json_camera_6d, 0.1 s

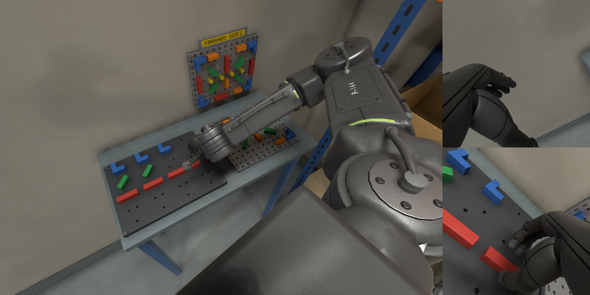R -70 33 663, -1 60 80, -50 -69 52, 30, tips 12 18 104, 20 61 105, 6 61 106, -8 34 55, -18 33 50. L -426 77 280, 0 60 80, 62 62 -47, 81, tips 13 10 103, 18 -89 104, 3 -90 105, -11 -90 102, -24 -88 86. Base. Head -38 53. Camera 1480, 0 -60 -80
{"right": {"position": [-0.070, 0.033, 0.663], "rotation": [-0.864, 0.399, -0.307, -0.504, -0.691, 0.518], "gripper": 0.030, "thumb": [0.012, 0.018, 0.104], "index": [0.020, 0.061, 0.105], "middle": [0.006, 0.061, 0.106], "ring": [-0.008, 0.034, 0.055], "little": [-0.018, 0.033, 0.050]}, "left": {"position": [-0.426, 0.077, 0.280], "rotation": [0.782, -0.496, 0.376, 0.623, 0.624, -0.472], "gripper": 0.081, "thumb": [0.013, 0.010, 0.103], "index": [0.018, -0.089, 0.104], "middle": [0.003, -0.090, 0.105], "ring": [-0.011, -0.090, 0.102], "little": [-0.024, -0.088, 0.086]}, "base": [0.000, 0.000, 0.000], "head": [-0.672, 0.924]}

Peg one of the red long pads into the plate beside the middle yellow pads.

{"right": {"position": [-0.069, 0.035, 0.666], "rotation": [-0.864, 0.402, -0.304, -0.504, -0.689, 0.521], "gripper": 0.029, "thumb": [0.012, 0.020, 0.104], "index": [0.020, 0.059, 0.105], "middle": [0.006, 0.059, 0.105], "ring": [-0.008, 0.034, 0.055], "little": [-0.018, 0.033, 0.050]}, "left": {"position": [-0.426, 0.077, 0.280], "rotation": [0.782, -0.497, 0.375, 0.623, 0.625, -0.471], "gripper": 0.081, "thumb": [0.013, 0.010, 0.103], "index": [0.018, -0.089, 0.104], "middle": [0.003, -0.090, 0.105], "ring": [-0.011, -0.090, 0.102], "little": [-0.024, -0.088, 0.086]}, "base": [0.000, 0.000, 0.000], "head": [-0.672, 0.924]}
